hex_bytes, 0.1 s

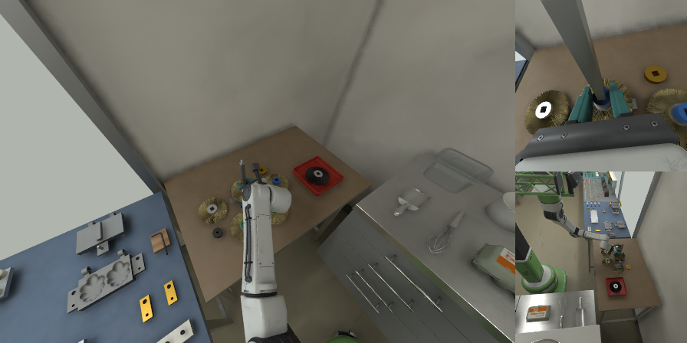R -55 569 412, -48 57 66, 81 0 59, 33. Base. Head -31 50. Camera 649, 0 77 64, 100 0 0

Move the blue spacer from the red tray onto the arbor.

7F37FA803800800800FFF800800800800800
